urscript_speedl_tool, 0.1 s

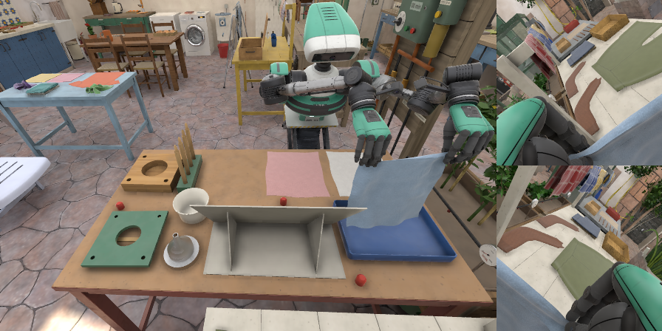R 314 395 485, 3 97 -22, 6 -22 -97, 0, tips 16 38 125, 20 51 126, 4 48 126, -12 47 121, -28 49 109. L 509 390 483, -7 97 -22, 13 23 96, 0, tips 15 -38 124, 21 -51 126, 4 -48 126, -12 -47 122, -28 -49 110. Base. Camera 696, -2 63 77, 100 3 0

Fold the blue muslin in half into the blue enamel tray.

speedl(in_tool([-0.060, -0.062, -0.109, 0.05, 0.02, 0.01]), a=5) # right
rq_move(255) # right
set_thumb([0.000, 0.000, 0.000]) # right
set_index([0.000, 0.000, 0.000]) # right
set_middle([0.000, 0.000, 0.000]) # right
set_ring([0.000, 0.000, 0.000]) # right
set_little([0.000, 0.000, 0.000]) # right
speedl(in_tool([0.084, 0.049, -0.106, -0.10, 0.03, -0.02]), a=5) # left
rq_move(255) # left
set_thumb([0.000, 0.000, 0.000]) # left
set_index([0.000, 0.000, 0.000]) # left
set_middle([0.000, 0.000, 0.000]) # left
set_ring([0.000, 0.000, 0.000]) # left
set_little([0.000, 0.000, 0.000]) # left
set_base([0.000, 0.000, 0.00])
